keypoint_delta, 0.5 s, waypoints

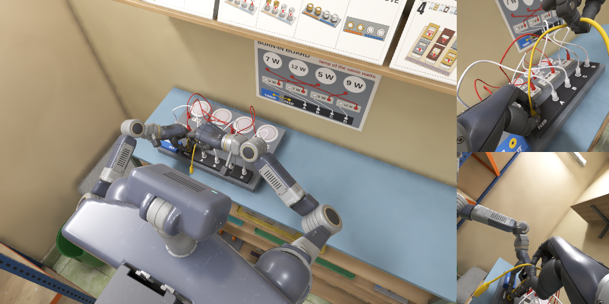R -212 987 692, -59 74 32, -65 -67 35, 0, tips 18 39 106, 19 51 108, 7 45 63, -10 43 56, -22 42 51. L -267 1126 769, 29 94 -15, -77 14 -63, 1, tips 15 -38 123, 24 -52 125, 5 -57 125, -10 -43 56, -22 -41 51. Base. Camera 1202, -8 83 55, 100 9 0

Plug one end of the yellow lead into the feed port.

R501500501501503498495497501t500507496i502493496m500500500r500500500l501500500 L500506499503499501497501495t502481492i498508497m500512494r500500500l501501501 B500500500
